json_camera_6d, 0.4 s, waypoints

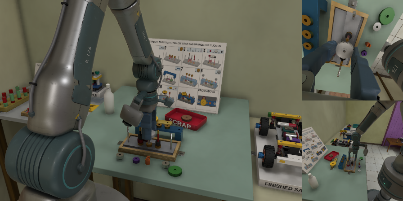R -14 125 960, -1 92 39, -29 37 -88, 44. Base. Camera 579, 0 -91 -40
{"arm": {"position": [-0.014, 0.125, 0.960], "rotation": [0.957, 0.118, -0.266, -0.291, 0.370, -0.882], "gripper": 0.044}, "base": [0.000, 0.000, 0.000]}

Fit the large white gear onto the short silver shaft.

{"arm": {"position": [-0.014, 0.135, 0.964], "rotation": [0.957, 0.118, -0.266, -0.291, 0.371, -0.882], "gripper": 0.037}, "base": [0.000, 0.000, 0.000]}
